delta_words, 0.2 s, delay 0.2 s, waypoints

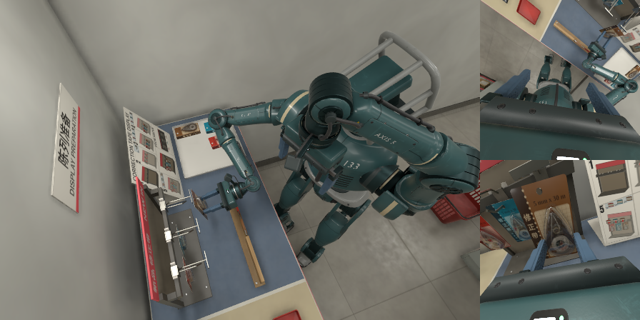R -151 948 412, -92 23 -31, -30 11 95, 52. L 133 483 290, 0 100 0, -64 0 77, 110. Base. Camera 1106, -1 84 55, 100 1 0

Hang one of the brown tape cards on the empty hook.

R left 22 up 5 near 8 close 2 L right 0 B500500500
